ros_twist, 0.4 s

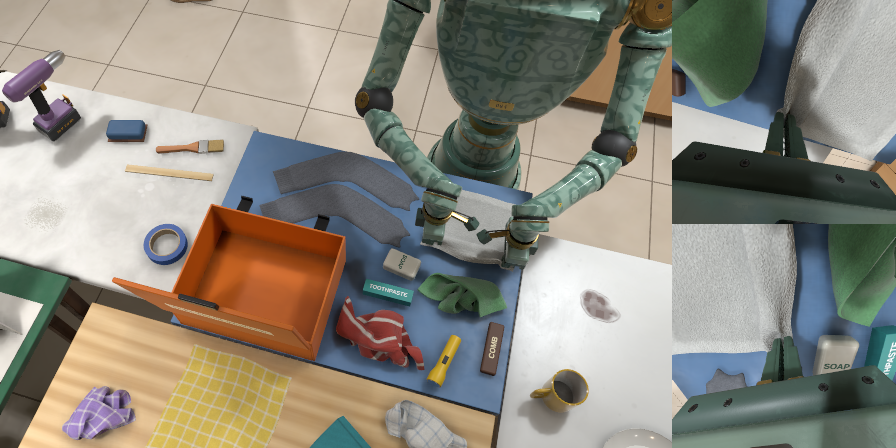R 465 -99 45, 1 0 -100, 100 7 1, 3. L 481 93 45, 2 -1 -100, -100 -7 -2, 4. Base. Camera 1170 -130 1368, -46 -14 -88, -26 97 -2

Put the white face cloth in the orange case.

right_twist: {linear: {x: -0.057, y: 0.004, z: 0.057}, angular: {x: -0.01, y: -0.14, z: 0.00}}
right_gripper: {position: 0.006}
left_twist: {linear: {x: -0.056, y: 0.005, z: 0.056}, angular: {x: 0.01, y: -0.14, z: 0.00}}
left_gripper: {position: 0.000}
cmd_vel: {linear: {x: 0.000, y: 0.000}, angular: {z: 0.000}}
